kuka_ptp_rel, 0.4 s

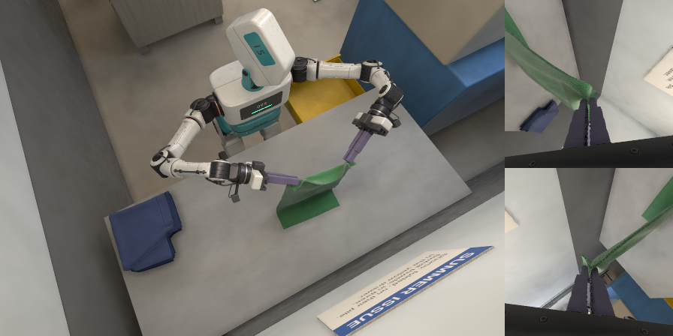R joints 111 49 -72 91 123 -55 114, 541 -76 1237, 43 83 -36, -69 4 -72, 6. L joints 105 54 -65 88 123 -61 109, 553 136 1228, 45 -82 -36, 69 7 72, 5. Torso joints 257. Base. Camera 736 -307 2154, -31 13 -94, 44 90 -2

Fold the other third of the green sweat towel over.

R: PTP_REL {A1 -1.23, A2 4.97, A3 -1.58, A4 8.86, A5 2.11, A6 0.42, A7 -0.96}
R: GRIP(7.3)
L: PTP_REL {A1 -3.51, A2 5.49, A3 0.87, A4 8.28, A5 2.38, A6 -1.34, A7 -1.60}
L: GRIP(6.9)
